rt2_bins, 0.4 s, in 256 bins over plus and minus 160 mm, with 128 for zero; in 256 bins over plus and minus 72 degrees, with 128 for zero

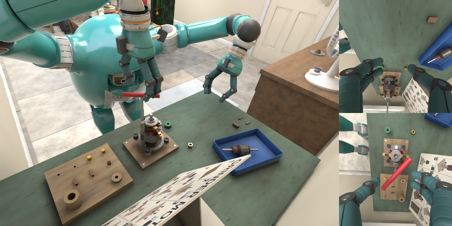R 478 -90 258, 1 1 -100, 98 22 1, 62, tips 0 -40 146, 12 39 146, -12 39 147. L 467 222 131, 5 -42 -91, 99 12 0, 49, tips 0 34 146, 12 -33 147, -12 -33 147. Base. Camera 854 -263 526, -62 45 -65, 54 84 7

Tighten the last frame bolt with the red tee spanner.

0 126 128 128 127 128 207 129 128 128 128 128 128 128 128 128 128 128 128 128 128 128 128 154 128 128 128 128 128 128 128 128 128 128 128 128
